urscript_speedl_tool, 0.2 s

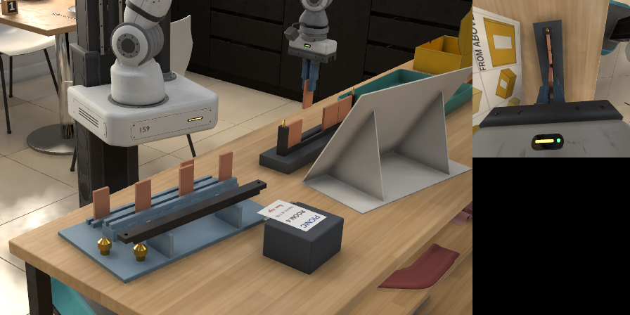R 204 542 1704, -1 100 0, -78 0 62, 6. Base. Camera 732, 2 40 92, 100 -4 0

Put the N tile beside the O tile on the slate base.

speedl(in_tool([0.000, 0.002, 0.061, 0.01, 0.02, -0.02]), a=5)
rq_move(254)
set_base([0.000, 0.000, 0.00])
